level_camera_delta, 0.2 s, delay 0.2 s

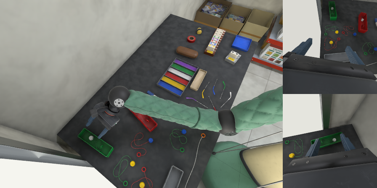R -243 617 171, -63 64 -44, -71 -26 65, 66. L 24 605 -124, -60 63 50, 69 10 71, 110. Camera 782, -5 87 49, 100 5 0

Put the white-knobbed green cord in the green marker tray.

done
